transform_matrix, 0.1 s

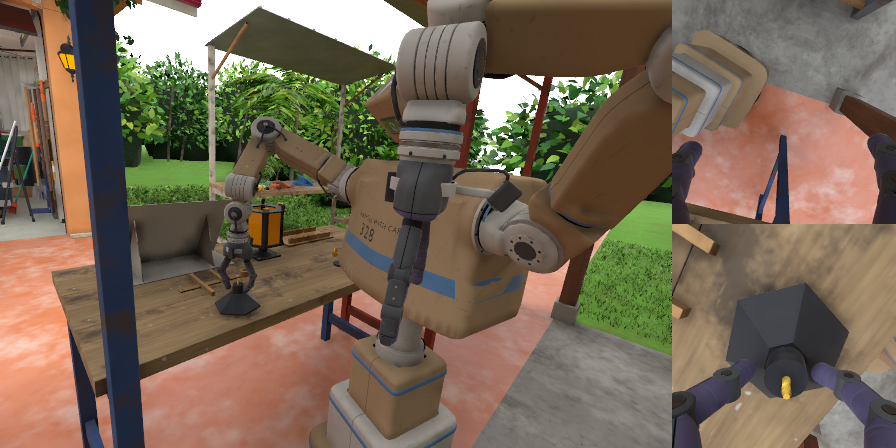R 318 -394 70, 0 0 -100, -70 71 0, 44, tips 0 -31 146, 0 30 147. L 315 284 359, 0 0 -100, 82 57 0, 126, tips 0 75 146, 0 -74 147. Base. Camera 562 513 515, -52 -82 -24, -85 52 9
right matrix: -0.713 -0.701 0.001 0.318 -0.701 0.713 -0.003 -0.394 0.002 -0.003 -1.000 0.070; gripper: 0.044; thumb: 0.000 -0.031 0.146; index: 0.000 0.030 0.147
left matrix: -0.573 0.819 0.002 0.315 0.819 0.573 0.000 0.284 -0.001 0.001 -1.000 0.359; gripper: 0.126; thumb: 0.000 0.075 0.146; index: 0.000 -0.074 0.147
base: 0.000 0.000 0.000

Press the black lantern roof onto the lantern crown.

right matrix: -0.713 -0.701 0.001 0.317 -0.701 0.713 -0.003 -0.393 0.002 -0.003 -1.000 0.071; gripper: 0.041; thumb: 0.000 -0.028 0.146; index: 0.000 0.027 0.147
base: 0.000 0.000 -0.001
